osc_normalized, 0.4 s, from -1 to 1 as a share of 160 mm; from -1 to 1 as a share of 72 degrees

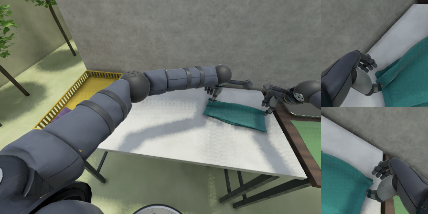R 705 -275 52, 1 0 -100, 100 -1 1, 42, tips 15 18 124, 21 76 126, 4 75 125, -12 76 122, -28 78 109. L 697 -34 51, 0 0 -100, -100 -2 0, 42, tips 15 -18 124, 21 -75 125, 4 -76 125, -12 -75 121, -28 -78 109. Base. Camera 125 28 531, 63 25 -74, 36 -93 0

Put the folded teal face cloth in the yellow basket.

[-0.184, 0.012, 0.065, 0.004, 0.002, -0.049, 0.12, 0.000, 0.000, 0.000, 0.000, 0.000, 0.000, 0.000, 0.000, 0.000, 0.000, 0.000, 0.000, 0.000, 0.000, 0.000, -0.162, -0.008, 0.066, 0.000, 0.000, 0.000, 0.11, 0.000, 0.000, 0.000, 0.000, 0.000, 0.000, 0.000, 0.000, 0.000, 0.000, 0.000, 0.000, 0.000, 0.000, 0.000, 0.000, 0.000, 0.000]
